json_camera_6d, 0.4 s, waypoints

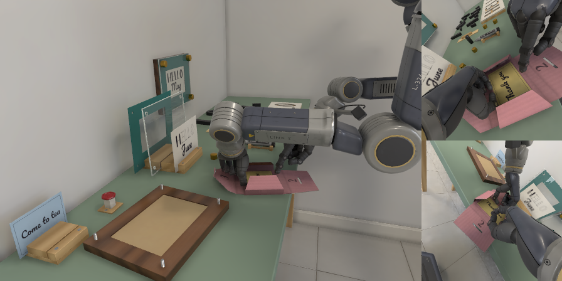R 231 71 799, -5 94 32, -97 3 -24, 0, tips 33 78 95, 28 109 122, 6 40 64, -10 38 58, -22 38 55. L 87 112 787, 18 92 34, -2 35 -94, 0, tips 18 -35 106, 19 -58 107, 6 -43 74, -10 -40 67, -21 -39 60. Base. Camera 1201, -4 -94 -35
{"right": {"position": [0.231, 0.071, 0.799], "rotation": [0.241, 0.327, -0.914, -0.969, 0.031, -0.245], "gripper": 0.000, "thumb": [0.033, 0.078, 0.095], "index": [0.028, 0.109, 0.122], "middle": [0.006, 0.040, 0.064], "ring": [-0.010, 0.038, 0.058], "little": [-0.022, 0.038, 0.055]}, "left": {"position": [0.087, 0.112, 0.787], "rotation": [0.984, -0.157, -0.083, -0.023, 0.347, -0.937], "gripper": 0.000, "thumb": [0.018, -0.035, 0.106], "index": [0.019, -0.058, 0.107], "middle": [0.006, -0.043, 0.074], "ring": [-0.010, -0.040, 0.067], "little": [-0.021, -0.039, 0.060]}, "base": [0.000, 0.000, 0.000]}

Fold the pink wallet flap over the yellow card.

{"right": {"position": [0.321, 0.082, 0.813], "rotation": [0.237, 0.331, -0.913, -0.952, -0.108, -0.286], "gripper": 0.000, "thumb": [0.033, 0.078, 0.095], "index": [0.028, 0.109, 0.122], "middle": [0.006, 0.040, 0.064], "ring": [-0.010, 0.037, 0.059], "little": [-0.022, 0.038, 0.054]}, "left": {"position": [0.087, 0.117, 0.786], "rotation": [0.984, -0.158, -0.080, -0.022, 0.340, -0.940], "gripper": 0.003, "thumb": [0.017, -0.034, 0.107], "index": [0.018, -0.061, 0.110], "middle": [0.006, -0.043, 0.074], "ring": [-0.010, -0.040, 0.067], "little": [-0.021, -0.039, 0.060]}, "base": [0.000, 0.000, 0.000]}
